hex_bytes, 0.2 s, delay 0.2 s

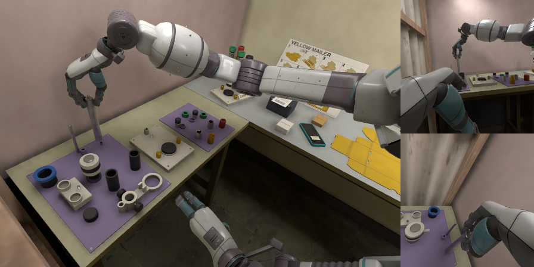R -296 437 609, -1 100 1, -99 -1 -13, 13, tips 22 41 153, 34 76 154, 8 73 155. L 86 605 341, -5 73 68, 78 46 -43, 119, tips 21 14 152, 30 -130 154, 6 -130 154. Base. Camera 636, 8 65 75, 99 -13 0

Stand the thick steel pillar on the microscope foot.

8006B57D2809802646FFF800800800800800800800800800800800800800800800000800800800800800800800800800800800800
